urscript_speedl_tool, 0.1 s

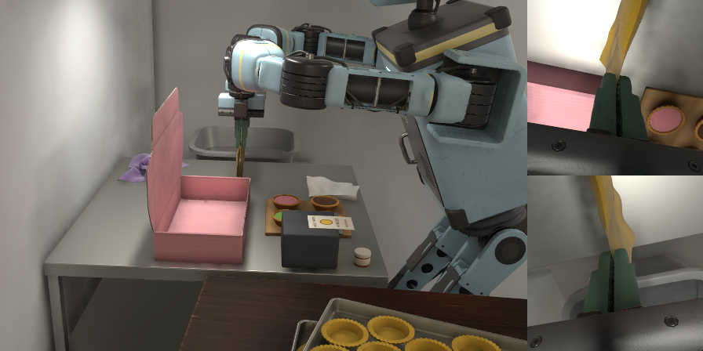R -38 447 1628, -1 100 0, -100 -1 2, 2. L -44 446 1430, -1 100 0, 100 1 -3, 2. Base. Camera 580, 1 35 94, 100 -3 0

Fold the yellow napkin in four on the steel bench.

speedl(in_tool([-0.007, -0.050, 0.058, -0.09, 0.01, 0.07]), a=5) # right
rq_move(255) # right
speedl(in_tool([0.002, 0.042, 0.050, 0.00, 0.00, 0.00]), a=5) # left
rq_move(253) # left
set_base([0.000, 0.000, 0.00])
